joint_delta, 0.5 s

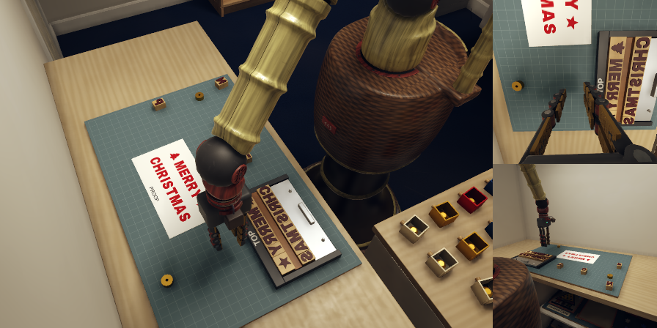R joints -18 32 30 75 0 44 -70, 650 204 88, -1 0 -100, -100 4 1, 36. Torso joints 249. Base. Camera 821 562 887, -31 -51 -80, -86 52 0

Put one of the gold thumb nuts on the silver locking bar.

R535687402288498616455500 B500500500
